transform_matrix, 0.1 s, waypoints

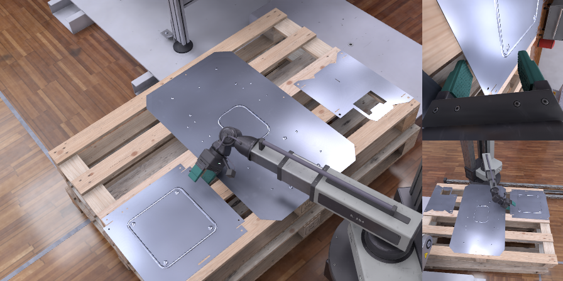R 632 -297 403, 67 48 -57, 46 33 82, 72. Base. Camera 500 749 1978, 4 -61 -79, -99 5 -9
matrix: -0.583 0.463 0.667 0.632 0.812 0.329 0.482 -0.297 0.004 0.823 -0.568 0.403; gripper: 0.072
base: 0.000 0.000 0.000

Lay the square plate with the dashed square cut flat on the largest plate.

matrix: -0.583 0.482 0.654 0.647 0.813 0.341 0.473 -0.286 0.005 0.807 -0.591 0.395; gripper: 0.045
base: -0.001 0.000 0.001
